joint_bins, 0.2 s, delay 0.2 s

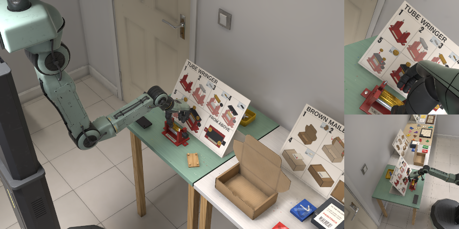R joints 2 4 97 3 -65 -5, 614 11 99, 1 -1 -100, 100 5 0, 44, tips 20 24 148, 31 87 150, 8 86 150, -13 49 73. Torso joints 784. Base. Camera -308 -1191 1479, 45 60 -66, 80 -60 0

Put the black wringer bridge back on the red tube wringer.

108 121 142 115 122 149 145 128 129 128 128 128 128 128 128 128 128 128 129 128 128 128 128
